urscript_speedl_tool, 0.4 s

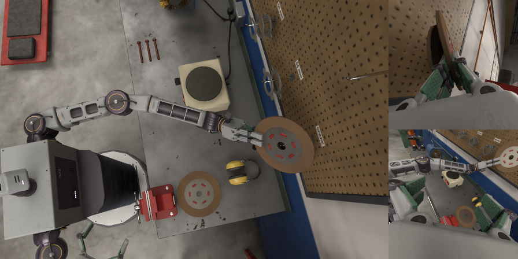R -266 856 -139, 37 40 84, 90 8 -43, 112. L 241 925 174, 71 -56 -42, -69 -48 -54, 8. Camera 1424, 0 98 22, 100 0 0

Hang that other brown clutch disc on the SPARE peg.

speedl(in_tool([0.000, 0.000, 0.000, 0.00, 0.00, 0.00]), a=5) # right
rq_move(0) # right
speedl(in_tool([-0.022, -0.030, 0.018, 0.15, 0.00, -0.01]), a=5) # left
rq_move(254) # left
